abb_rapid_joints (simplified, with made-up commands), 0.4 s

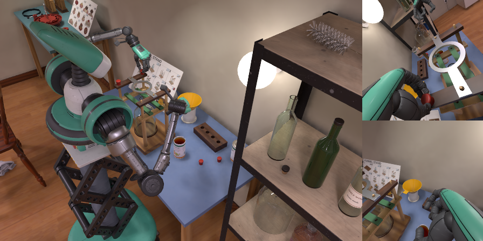R joints 9 35 9 139 68 -89 39, 373 -151 1099, -10 58 -81, 98 17 1, 24, tips 16 20 107, 17 74 108, 6 44 74, -10 40 66, -21 40 60. L joints 79 72 -66 105 113 -75 -43, 442 243 1101, 0 1 -100, -27 96 1, 17, tips 15 -30 124, 24 -61 125, 7 -61 126, -10 -43 56, -22 -42 51. Torso joints 325. Base. Camera -300 -1093 2045, 46 60 -66, 80 -60 1
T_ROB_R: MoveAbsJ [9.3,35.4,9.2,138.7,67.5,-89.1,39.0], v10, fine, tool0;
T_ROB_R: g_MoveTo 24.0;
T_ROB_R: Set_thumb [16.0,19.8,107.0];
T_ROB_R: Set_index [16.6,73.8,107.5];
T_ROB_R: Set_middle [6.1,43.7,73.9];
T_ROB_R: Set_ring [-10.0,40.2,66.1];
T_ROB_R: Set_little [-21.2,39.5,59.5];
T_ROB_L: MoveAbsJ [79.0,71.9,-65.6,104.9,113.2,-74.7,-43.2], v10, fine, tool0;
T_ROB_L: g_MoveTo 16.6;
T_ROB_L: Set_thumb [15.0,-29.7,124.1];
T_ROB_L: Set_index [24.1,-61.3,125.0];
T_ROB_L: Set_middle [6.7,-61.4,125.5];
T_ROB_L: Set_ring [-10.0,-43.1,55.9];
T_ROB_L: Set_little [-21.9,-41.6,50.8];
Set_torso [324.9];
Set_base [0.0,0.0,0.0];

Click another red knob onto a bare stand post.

T_ROB_R: MoveAbsJ [9.6,35.4,8.8,138.4,67.4,-89.1,39.1], v10, fine, tool0;
T_ROB_R: g_MoveTo 23.9;
T_ROB_R: Set_index [15.9,73.5,107.5];
T_ROB_R: Set_middle [6.1,43.7,74.0];
T_ROB_R: Set_ring [-10.0,40.3,66.6];
T_ROB_R: Set_little [-20.9,39.5,59.5];
T_ROB_L: MoveAbsJ [77.7,71.9,-66.1,104.8,112.7,-73.6,-44.0], v20, fine, tool0;
T_ROB_L: g_MoveTo 1.9;
T_ROB_L: Set_thumb [18.0,-49.6,117.1];
T_ROB_L: Set_index [22.1,-51.2,120.9];
T_ROB_L: Set_middle [6.2,-52.4,121.6];
T_ROB_L: Set_ring [-10.2,-43.3,55.8];
T_ROB_L: Set_little [-21.6,-41.6,50.8];
